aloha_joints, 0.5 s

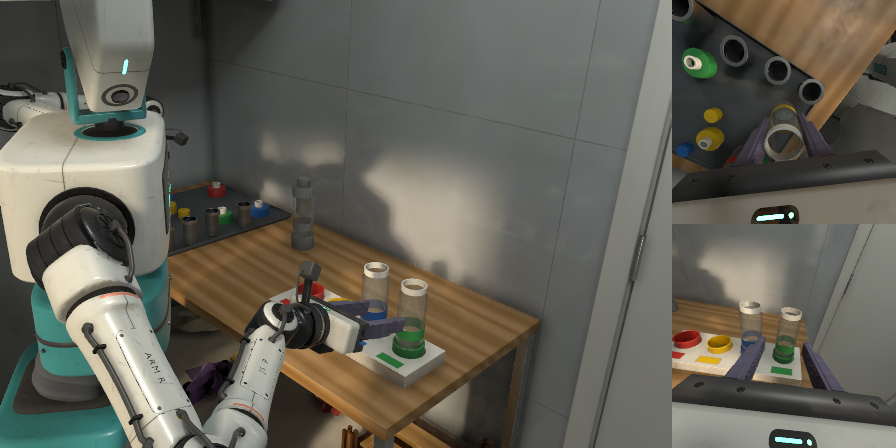R joints 37 54 -68 133 -6 -42 -115, 488 -64 979, 79 53 -31, 56 -83 0, 68. L joints 84 140 -92 115 -88 83 -43, 89 598 938, 0 0 -100, -31 -95 0, 51. Torso joints 386. Camera 187 -981 1547, 21 90 -38, 98 -22 4
[1.461, 2.443, -1.602, 2.016, -1.539, 1.443, -0.742, 0.40, 0.645, 0.944, -1.183, 2.316, -0.113, -0.741, -2.008, 0.53, 0.386]

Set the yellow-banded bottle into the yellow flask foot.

[1.453, 2.449, -1.505, 2.018, -1.493, 1.523, -0.741, 0.30, 0.646, 0.945, -1.183, 2.317, -0.112, -0.741, -2.008, 0.53, 0.385]
